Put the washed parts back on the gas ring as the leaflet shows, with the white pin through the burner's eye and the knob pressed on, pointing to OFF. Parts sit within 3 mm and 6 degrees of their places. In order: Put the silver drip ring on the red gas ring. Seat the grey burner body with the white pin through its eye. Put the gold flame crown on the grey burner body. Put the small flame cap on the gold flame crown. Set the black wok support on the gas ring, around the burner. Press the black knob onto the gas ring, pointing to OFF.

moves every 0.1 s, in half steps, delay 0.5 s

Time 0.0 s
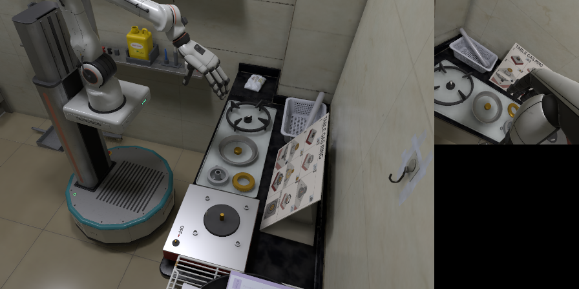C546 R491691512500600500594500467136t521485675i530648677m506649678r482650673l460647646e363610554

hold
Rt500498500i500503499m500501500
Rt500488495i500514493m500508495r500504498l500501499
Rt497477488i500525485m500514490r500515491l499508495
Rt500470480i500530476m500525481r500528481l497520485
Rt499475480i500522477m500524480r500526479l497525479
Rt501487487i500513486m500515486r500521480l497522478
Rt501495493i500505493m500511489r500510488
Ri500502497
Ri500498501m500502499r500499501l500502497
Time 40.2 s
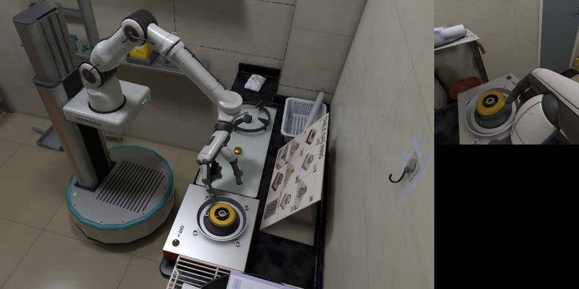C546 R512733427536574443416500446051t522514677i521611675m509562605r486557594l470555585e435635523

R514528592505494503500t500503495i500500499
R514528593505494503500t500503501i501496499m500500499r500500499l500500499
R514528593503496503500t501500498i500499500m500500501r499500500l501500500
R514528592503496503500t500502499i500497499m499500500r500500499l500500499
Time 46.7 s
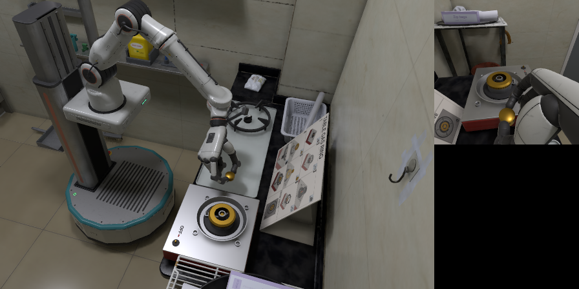C546 R515735428545581463441497419015t524540654i525590657m509564589r486561579l469560572e427629521

R484502432499494498500
R491514459
R496524485
R499518498
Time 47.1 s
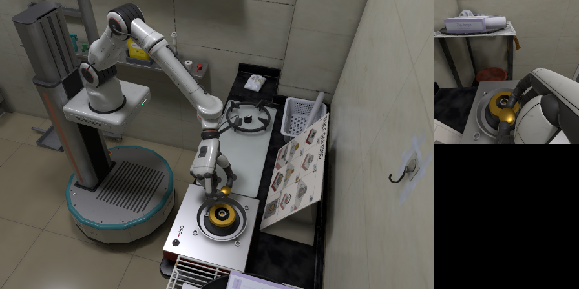C546 R511730410547581466446496416015t524540654i525590657m509564589r486561579l469560572e423630513

hold
hold
hold
hold
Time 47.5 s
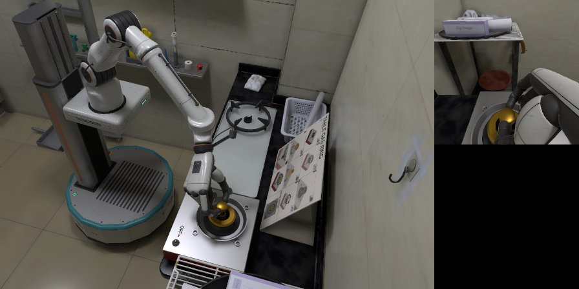C546 R508732397549581469450497413015t524540654i525590657m509564589r486561579l469560572e423633508

hold
R499498504
hold
hold
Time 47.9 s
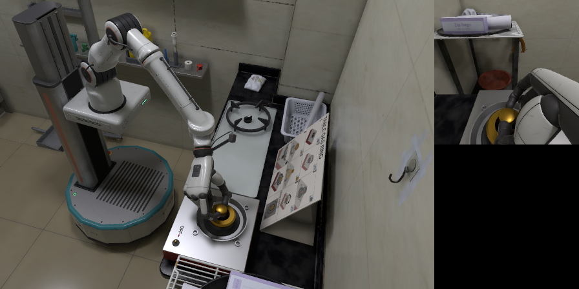C546 R509734397549581468450497414015t524540654i525590657m509564589r486561579l469560572e423634508

hold
R501508502
R501520502
R499524502
R499516502
R499508502
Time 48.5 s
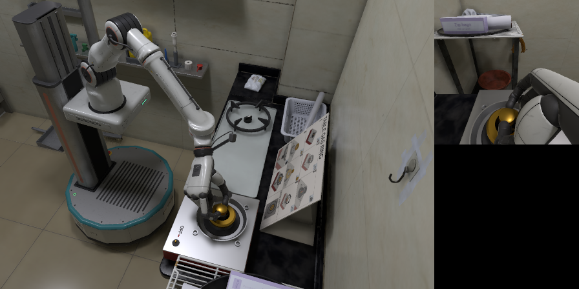C546 R509734397549581468450497414015t524540654i525590657m509564589r486561579l469560572e423634508

hold
hold
Rt500504499i500496498
Rt499500500i500499500
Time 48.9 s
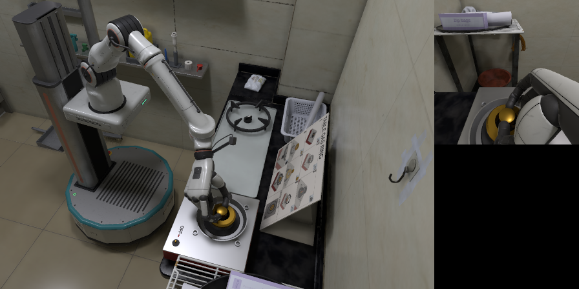C546 R509738397549581468450497414015t524540654i525590657m509564589r486561579l469560572e425635507

Rt500499500i500501500
Rt499498500i500501500
Rt499497500i500502499
Rt499496500i500502499
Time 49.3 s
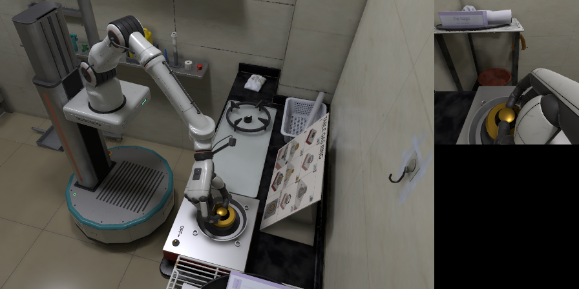C546 R509738397550581468450497414015t525540654i525590657m509564589r486561579l469560572e425635507

Rt498491501i499508500m500499506r500498505l501498504
Rt498491501i499506500m500499508l500498504
Rt498492501m500500508r500497510l501497508
Rt498494501m500500508l500499505
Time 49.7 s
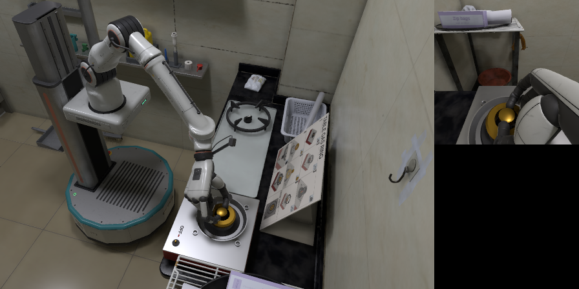C546 R509739397549581468450497414018t525539654i525593657m509564589r486561579l469560572e425635506

R499494502m500499507r500500505l500500504
R499482502t498497501m500499506r500500503l501500502
R498468501t498500501r500500503l501500502
R498454501t501504500l501500502
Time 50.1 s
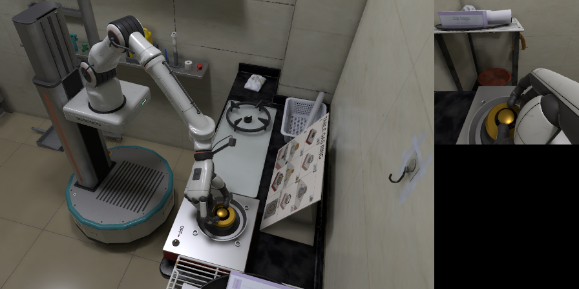C546 R509738397549581468450497414027t524532654i524599657m509563596r486559584l469557576e425635507

R498454501t501505500r500500502l500500502
R500462500l500499502
R498478501
R499490502
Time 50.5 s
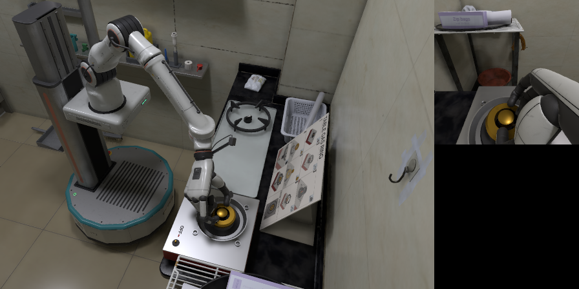C546 R509736398549581468450497414032t522528655i524599657m509562604r486558591l469556582e424634507

Rl501500500
hold
hold
Rt500500501i499502502m499500501
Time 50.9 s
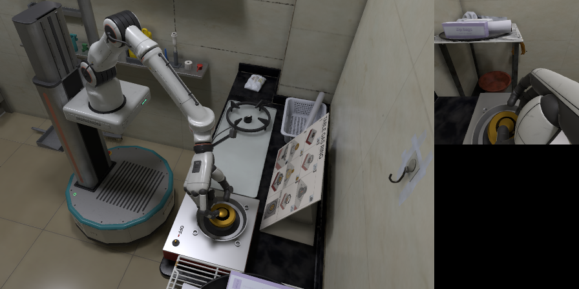C546 R509728397549581468450497414027t523533655i524599657m509562605r486558594l469556584e422632509

Rt501493510i500512513m499501516
Rt500475520i502530521m498520549
Rt502459519i507540517m499551566
Rt499461509i509532506m501581551
Rt498477499i507512500m502565521
Ri504505499m502537503
